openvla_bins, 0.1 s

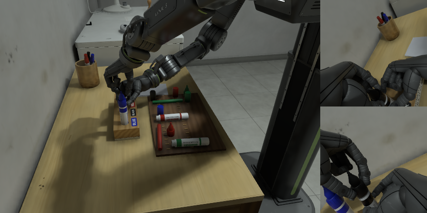R -107 -13 706, -21 78 -59, -97 -12 19, 7, tips 13 26 104, 13 53 105, 5 37 53, -9 36 47, -18 35 43. L -107 -47 681, 4 82 57, 90 21 -38, 15, tips 12 -25 104, 20 -52 106, 5 -53 105, -8 -34 53, -18 -33 49. Base. Camera 1195, -1 -84 -54

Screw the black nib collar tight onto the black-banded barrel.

128 128 128 128 128 128 0 128 128 128 128 128 128 128 128 128 128 128 128 128 128 128 128 128 128 126 148 144 1 128 128 128 128 128 128 128 128 128 128 128 128 128 128 128 128 128 128
